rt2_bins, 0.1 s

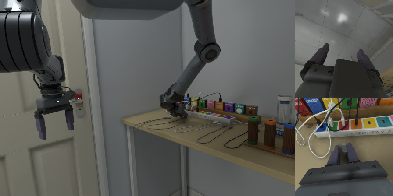R 474 -471 21, 35 -74 -58, -90 -43 0, 27. L 160 241 143, 0 0 -100, 50 -87 0, 94. Base. Camera -629 213 375, 91 -37 -18, -39 -92 -6

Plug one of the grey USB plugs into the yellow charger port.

0 128 128 128 128 128 128 183 128 128 128 128 128 128 0 128 128 128
